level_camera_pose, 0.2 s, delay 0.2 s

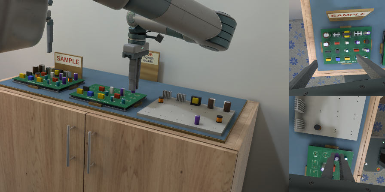R -13 353 1194, 0 100 0, -42 -1 -91, 16. L -454 278 1425, 0 100 0, 94 0 -34, 128. Base. Camera 446, 2 31 95, 100 -8 0
R497588549500600500458499409016 L386569606500600500594500466128 B500500500

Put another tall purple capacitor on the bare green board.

R492595552499600500458500409012
